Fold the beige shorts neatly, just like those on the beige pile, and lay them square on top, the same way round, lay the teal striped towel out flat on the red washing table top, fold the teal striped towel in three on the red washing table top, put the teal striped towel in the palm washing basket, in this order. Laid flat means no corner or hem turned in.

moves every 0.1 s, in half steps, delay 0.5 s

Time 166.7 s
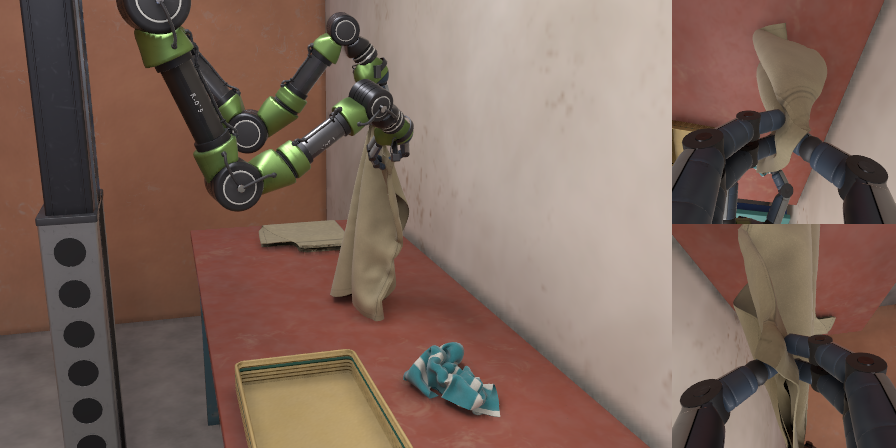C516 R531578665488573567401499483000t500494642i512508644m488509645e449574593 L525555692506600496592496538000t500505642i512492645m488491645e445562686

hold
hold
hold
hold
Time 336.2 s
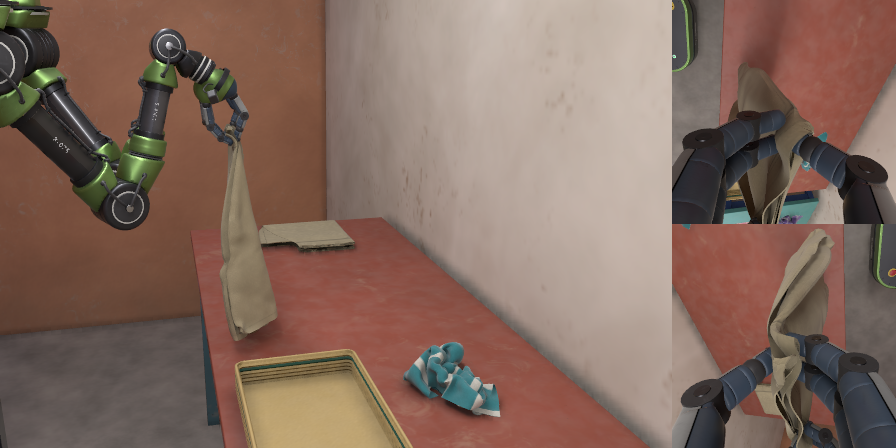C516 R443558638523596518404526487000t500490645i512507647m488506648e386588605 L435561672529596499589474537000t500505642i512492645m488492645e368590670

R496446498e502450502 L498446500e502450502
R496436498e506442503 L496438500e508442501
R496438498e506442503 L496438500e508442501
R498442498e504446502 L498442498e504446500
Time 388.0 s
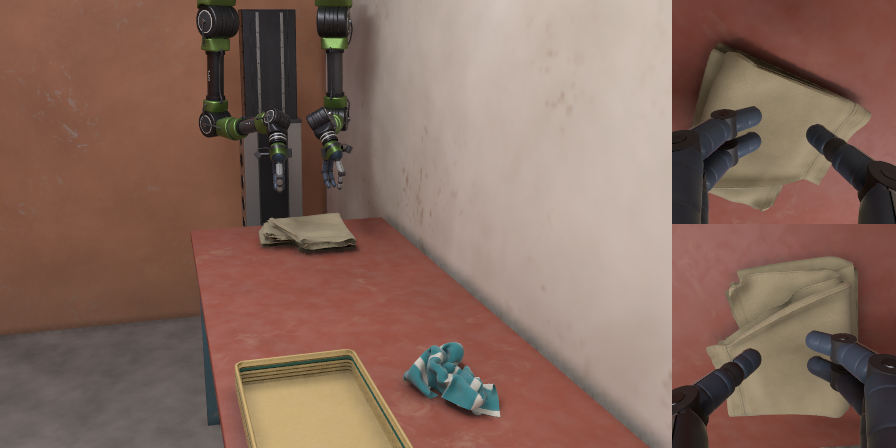C516 R451636838502600495487506599036t500473645i512526646m488526646e383588915 L498636848507600496552493415036t500527646i512474647m488474647e498589951

R509556511504498496500 L494556505503502506500
R507554509504498498500 L494552505
R507550509502498498500 L495550507
R505546507 L494546505
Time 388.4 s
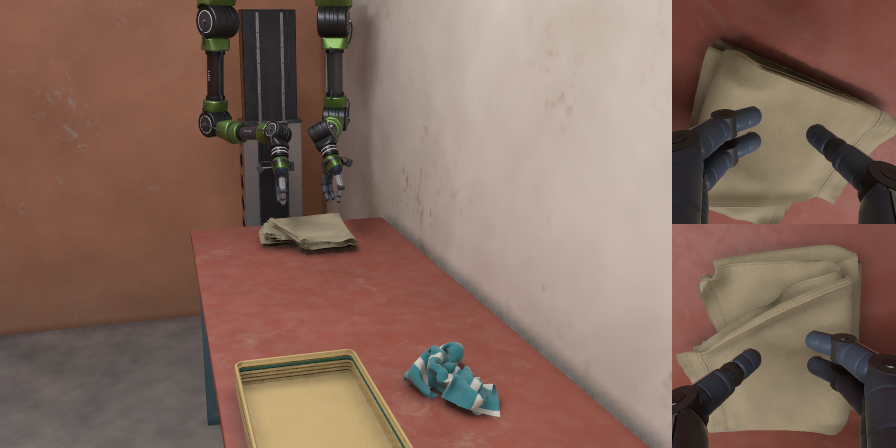C516 R453648840503600499485502599036t500473645i512526646m488526646e383588915 L497648849503600498551497414036t500527646i512474647m488474647e498589950

R505542507 L496540504
R503536506 L496534504
R503528506 L496528504
R502518504 L496518502
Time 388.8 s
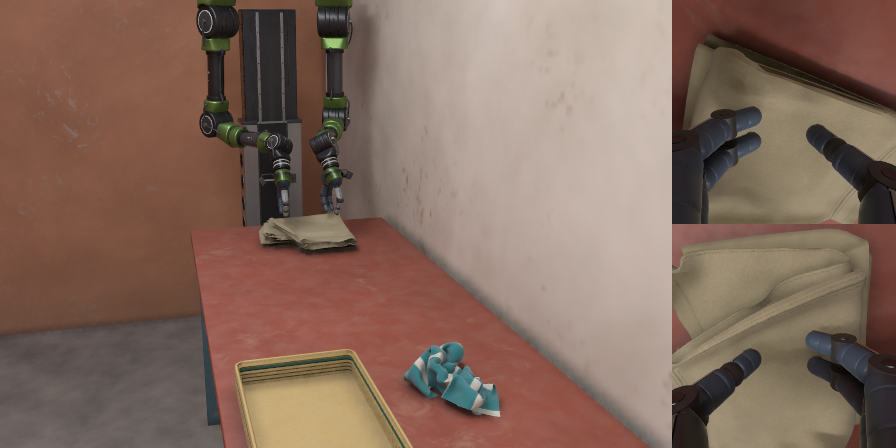C516 R455659842505600501484499599036t500473645i512526646m488526646e385589913 L496658849500600500550500413036t500527646i512474647m488474647e497589949

hold
L498502502
L500500502
Ri500501500
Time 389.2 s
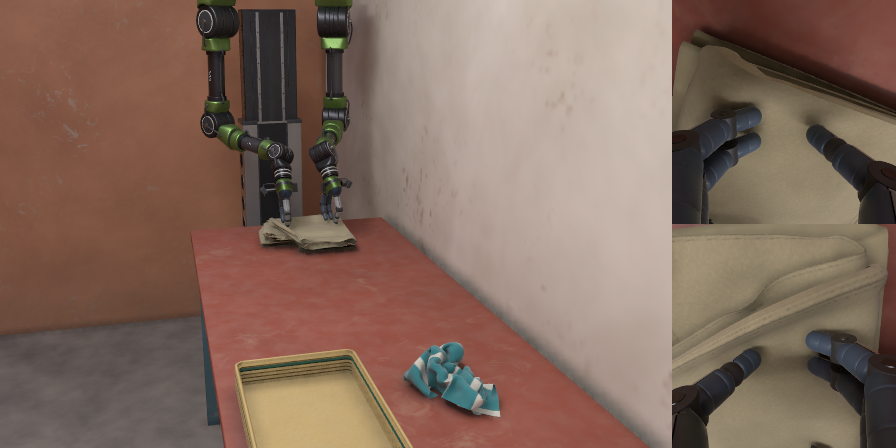C516 R456666843505600502483499599036t500473645i512526646m488526646e386589912 L496666850500600500550500413036t500527646i512474647m488474647e497589948

Rt500500501i500501501 Lt500500499
hold
R498502502i500501501 L500502502m500499500
R498504502 L500504502
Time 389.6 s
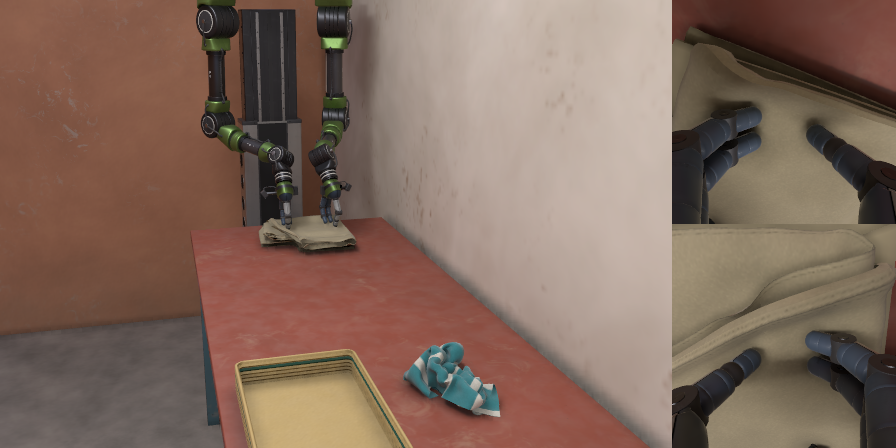C516 R456668843505600502483499599036t500473645i512525646m488526646e386589912 L495667850500600500550500413036t500527646i512474647m488474647e497589948

R498506502 L500506502
R500508502 L498508500
hold
Rm500500501
Ri500502501 L500504502t500500501
Lt500499500i500501500m500501500
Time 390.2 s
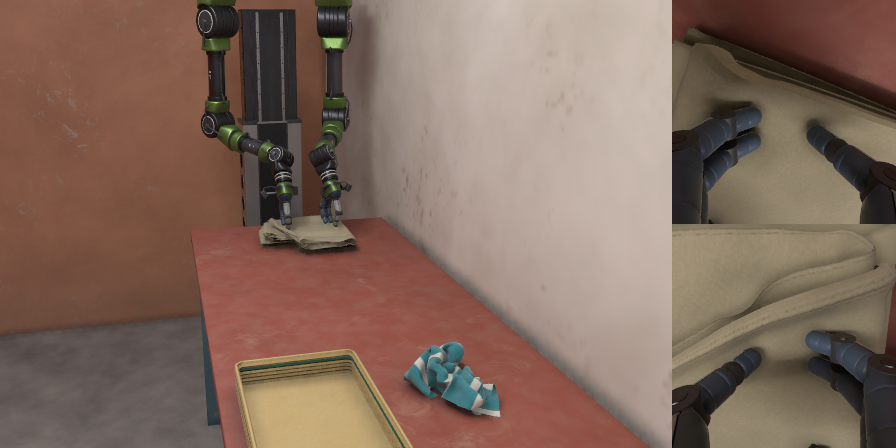C516 R456668843505600501483499599036t500473646i512526647m488526646e386589912 L496668850500600500550500413036t500527645i512474647m488474646e497589948

Rt500500499i500502500 Lt500495499i500504499m500504499
Lt500494498i500505499m500505499
R498504502i500502500 L498504504t500495499m500504500
R498504504 L499502506t500498500i500502500m500502500
R499504506i500502501 L499500508t500500501
R499504506 L499502508
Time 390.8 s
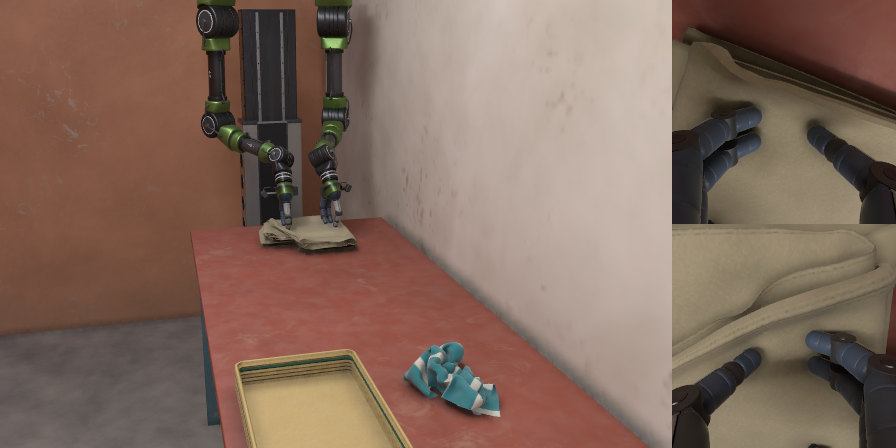C516 R456668843505600501483500599036t500473646i512526647m488526647e386589912 L495668850500600500550500413036t500527645i512474646m488474646e497589948

R497504508m500500499 L499502510i500500501m500500501
R497504510t500500501 L497502512
R497504510m500501500 L497502512m500499501
R497504510i500504502 L498502514
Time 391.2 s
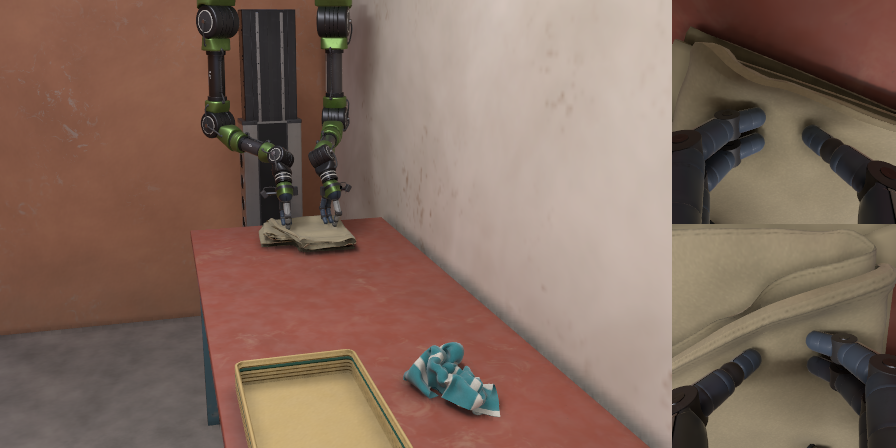C516 R456668843505600501483499599036t500473645i512526646m488526647e386589912 L495668851500600500550500413028t500523644i512478645m488478646e497589948

R497504510m500502501
Rt500502500i500505501m500502500
Ri500505501m500502500
Ri500506501
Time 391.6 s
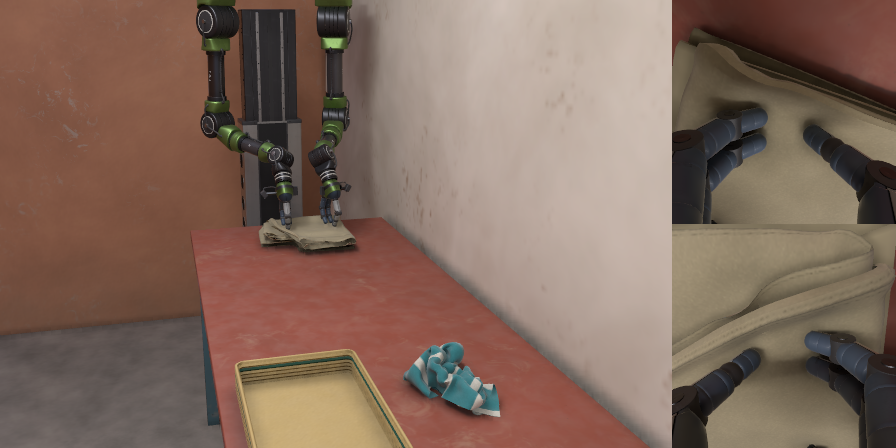C516 R456668844505600501483500599035t500472645i512524646m488525646e385589913 L495668852500600500550500413028t500524645i512479646m488479646e498589949

Rm500502501
Rt500502500m500502501
R497502506 Lt500500501
R497494506 L500494504
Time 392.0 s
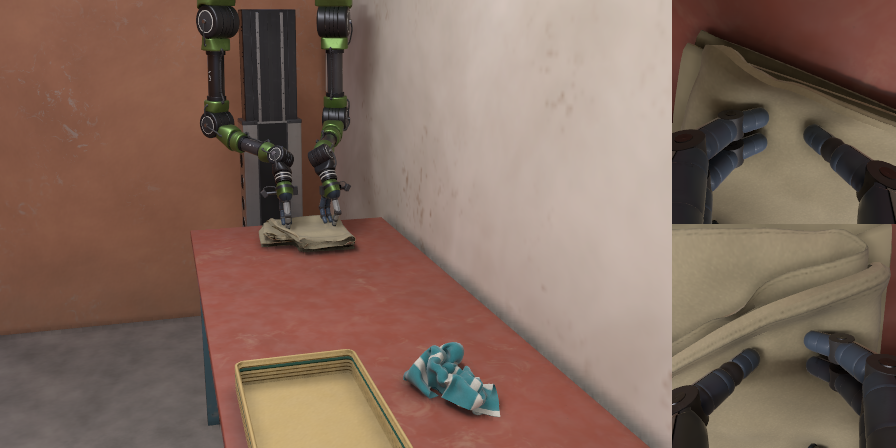C516 R456668844506600501483500599036t500472646i512524646m488525646e385589913 L495668853500600500550500413028t500525645i512480646m488479646e498589950

R496484504i500505501 L501484506t500499500
R496472504 L500474504m500499501
R498462502 L500466504
R498456502500502500500t500499500i500499500m500499500 L498458502
R498452502498506500500i500496500 L498454504500498500500t500503500i500496500m500496500
R496448502496512500500 L498450504498494500500
